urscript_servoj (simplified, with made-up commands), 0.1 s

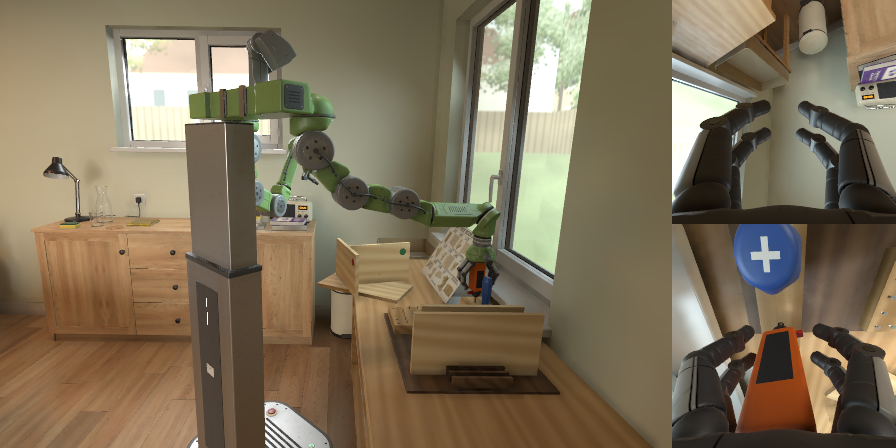R joints 33 43 24 21 38 -104 -136, 590 -499 881, 7 7 -100, -71 70 0, 64, tips 19 -40 146, 18 40 146, -18 41 146, -18 -41 146. L joints 18 8 46 94 46 -121 -51, 626 348 1182, 75 16 -64, -20 98 0, 30, tips 18 23 146, 18 -23 147, -18 -23 147, -18 23 147. Torso joints 756. Base. Camera -684 -1067 1362, 69 69 -20, 71 -70 1
right: servoj([0.5759, 0.7434, 0.4153, 0.3653, 0.6685, -1.8191, -2.3764])
right: rq_move(125)
right: set_thumb([0.019, -0.040, 0.146])
right: set_index([0.018, 0.040, 0.146])
right: set_middle([-0.018, 0.041, 0.146])
right: set_ring([-0.018, -0.041, 0.146])
left: servoj([0.3082, 0.1353, 0.8083, 1.6401, 0.8093, -2.1187, -0.8961])
left: rq_move(194)
left: set_thumb([0.018, 0.023, 0.146])
left: set_index([0.018, -0.023, 0.147])
left: set_middle([-0.018, -0.023, 0.147])
left: set_ring([-0.018, 0.023, 0.147])
set_torso([0.756])
set_base([0.000, 0.000, 0.0000])

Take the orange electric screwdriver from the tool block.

right: servoj([0.5773, 0.7459, 0.4146, 0.3641, 0.6690, -1.8202, -2.3773])
right: rq_move(126)
right: set_thumb([0.019, -0.041, 0.146])
right: set_index([0.018, 0.041, 0.147])
right: set_middle([-0.018, 0.041, 0.147])
left: set_thumb([0.019, 0.023, 0.146])
left: set_ring([-0.018, 0.024, 0.146])
set_base([0.000, 0.000, 0.0001])
